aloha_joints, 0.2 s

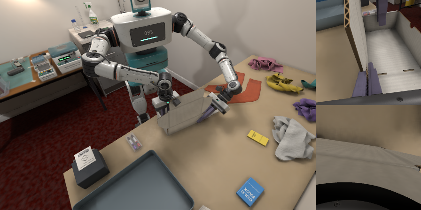R joints 93 17 -108 84 95 -74 63, 489 -60 59, 0 0 -100, 4 -100 0, 21. L joints 53 37 -63 63 117 -64 -84, 549 112 20, 3 -80 -60, -100 -4 0, 2. Torso joints 366. Base. Camera 945 -246 676, -67 21 -71, 38 92 -8
[0.922, 0.638, -1.103, 1.098, 2.042, -1.122, -1.469, 0.02, 1.625, 0.295, -1.880, 1.461, 1.658, -1.289, 1.105, 0.17, 0.366, 0.000, 0.000, 0.000]

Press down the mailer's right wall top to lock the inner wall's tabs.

[0.922, 0.639, -1.102, 1.092, 2.041, -1.125, -1.476, 0.00, 1.621, 0.304, -1.883, 1.466, 1.650, -1.281, 1.104, 0.17, 0.366, 0.000, 0.000, 0.000]
